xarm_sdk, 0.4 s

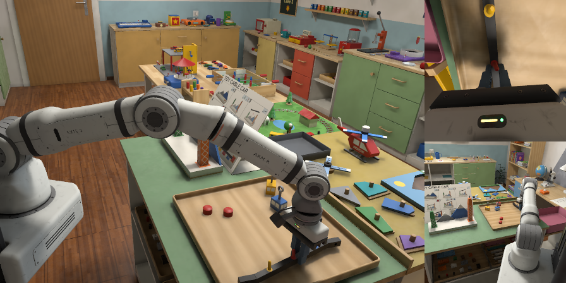R 106 -730 31, 0 -1 -100, 73 68 0, 14. Base. Camera -596 -618 668, 89 15 -43, 19 -98 4
arm.set_servo_cartesian([105.7, -729.8, 31.4, -179.8, 0.3, 132.8])
arm.set_gripper_position(111)
base.move(0.0, 0.0, 0.0)

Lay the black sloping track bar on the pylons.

arm.set_servo_cartesian([153.8, -686.8, 108.1, -178.8, -1.7, 135.5])
arm.set_gripper_position(4)
